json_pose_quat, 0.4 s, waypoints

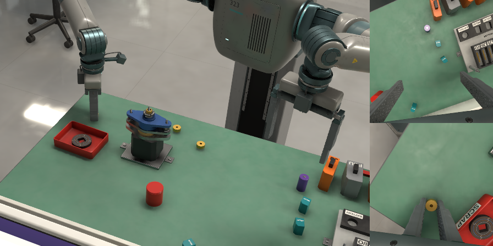R 548 -281 16, 0 0 -100, 75 66 0, 25. L 582 371 265, 0 0 -100, 0 100 0, 128. Camera 1545 633 1051, -68 -40 -62, -56 83 8
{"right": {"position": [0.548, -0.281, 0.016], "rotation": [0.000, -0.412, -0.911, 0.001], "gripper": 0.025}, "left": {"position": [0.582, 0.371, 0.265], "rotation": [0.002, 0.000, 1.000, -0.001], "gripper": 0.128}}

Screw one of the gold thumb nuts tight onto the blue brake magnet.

{"right": {"position": [0.549, -0.281, 0.021], "gripper": 0.017}, "left": {"position": [0.582, 0.370, 0.265]}}
